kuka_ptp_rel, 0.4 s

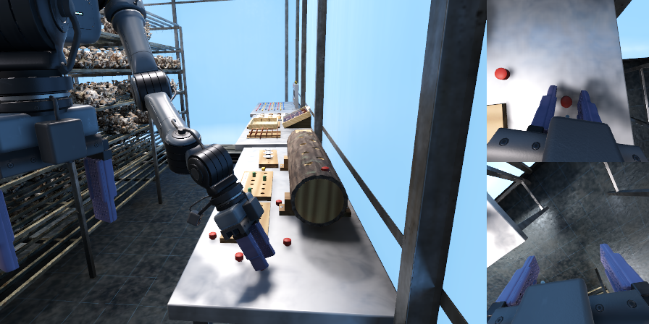R joints 90 41 -110 80 -71 3 130, 547 -304 232, 0 0 -100, 0 -100 0, 94. L joints 27 -11 -34 45 22 -49 25, 610 24 29, 50 7 -87, 14 -99 0, 34. Torso joints 640. Base. Camera 860 -460 381, -49 83 -28, 86 50 -4

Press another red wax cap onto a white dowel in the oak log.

L: PTP_REL {A1 -0.16, A2 0.11, A3 -0.02, A4 0.29, A5 0.04, A6 -0.08, A7 -0.08}
L: GRIP(0.0)
